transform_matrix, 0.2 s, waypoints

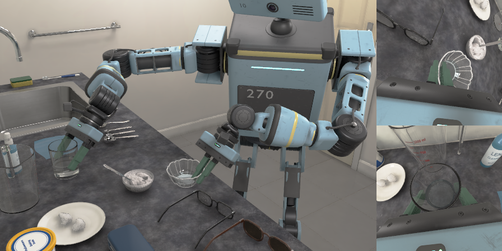R 571 -571 64, 62 -37 -69, -52 -85 -1, 75. L 532 -190 35, 43 -49 -76, -38 -86 34, 7. Camera 1431 -8 613, -89 -21 -41, -23 97 0
right matrix: 0.584 -0.520 0.623 0.571 -0.361 -0.854 -0.375 -0.571 0.727 -0.006 -0.687 0.064; gripper: 0.075
left matrix: 0.820 -0.379 0.430 0.532 -0.144 -0.862 -0.486 -0.190 0.555 0.336 -0.761 0.035; gripper: 0.007

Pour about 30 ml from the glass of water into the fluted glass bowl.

right matrix: 0.582 -0.525 0.621 0.573 -0.363 -0.851 -0.379 -0.577 0.728 -0.005 -0.686 0.052; gripper: 0.060
left matrix: 0.821 -0.386 0.421 0.532 -0.149 -0.856 -0.495 -0.189 0.552 0.343 -0.760 0.035; gripper: 0.000
